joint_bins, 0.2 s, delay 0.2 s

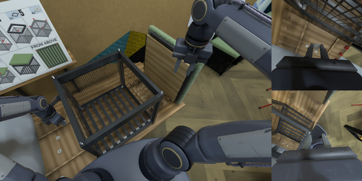R joints -17 -16 -14 102 -24 93 42, 289 -328 526, 3 0 -100, -64 -77 -2, 36. L joints 10 36 1 109 -32 35 -38, 439 257 202, 3 -4 -100, -82 -57 0, 23. Torso joints 577. Base. Camera 39 -28 881, 53 -22 -82, -38 -92 0

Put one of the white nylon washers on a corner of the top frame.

128 128 128 128 128 128 128 83 124 111 128 117 139 154 137 40 128 128 128 128
